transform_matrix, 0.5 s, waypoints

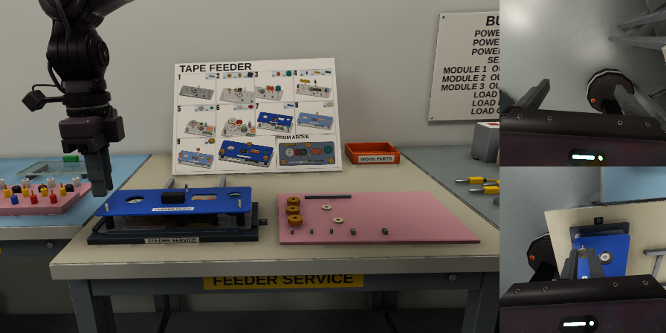R 552 8 94, 0 0 -100, 64 -77 0, 16. L 486 356 157, 0 0 -100, 0 -100 0, 110. Base. Camera -14 278 307, 63 -71 -31, -76 -65 -4
right matrix: 0.769 0.640 -0.003 0.552 0.640 -0.769 -0.003 0.008 -0.005 0.000 -1.000 0.094; gripper: 0.016
left matrix: 1.000 0.000 -0.002 0.486 0.000 -1.000 -0.003 0.356 -0.002 0.003 -1.000 0.157; gripper: 0.110
base: 0.000 0.000 0.000

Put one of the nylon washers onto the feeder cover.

right matrix: 0.768 0.640 0.000 0.552 0.640 -0.768 -0.002 0.007 -0.001 0.001 -1.000 0.076; gripper: 0.000
left matrix: 1.000 0.000 -0.002 0.486 0.000 -1.000 -0.002 0.356 -0.002 0.002 -1.000 0.158
